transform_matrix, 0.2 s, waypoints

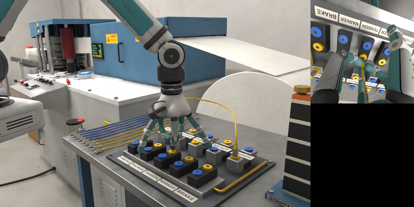R 336 -428 882, 2 0 -100, 83 56 2, 9, tips 0 -12 130, 92 -30 144, 8 9 130, -8 9 130, -97 -32 142. Base. Camera -289 -756 1189, 82 50 -26, 51 -86 -3
matrix: -0.555 0.831 0.020 0.336 0.832 0.555 0.004 -0.428 -0.008 0.019 -1.000 0.882; gripper: 0.009; thumb: 0.000 -0.012 0.130; index: 0.092 -0.030 0.144; middle: 0.008 0.009 0.130; ring: -0.008 0.009 0.130; little: -0.097 -0.032 0.142
base: 0.000 0.000 0.000

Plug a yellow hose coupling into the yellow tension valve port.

matrix: -0.555 0.832 -0.002 0.336 0.832 0.555 0.000 -0.425 0.001 -0.002 -1.000 0.879; gripper: 0.000; thumb: 0.000 -0.003 0.123; index: 0.094 -0.030 0.143; middle: 0.001 0.002 0.125; ring: -0.002 0.002 0.125; little: -0.099 -0.032 0.140
base: 0.000 -0.001 0.000
